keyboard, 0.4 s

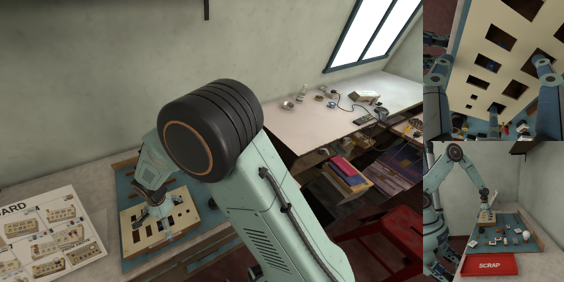R -181 665 257, 0 100 0, -40 0 92, 142, tips 0 -83 146, 70 41 147, -71 41 147. Base. Camera 732, 0 70 71, 100 0 0

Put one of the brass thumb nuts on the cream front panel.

> r3
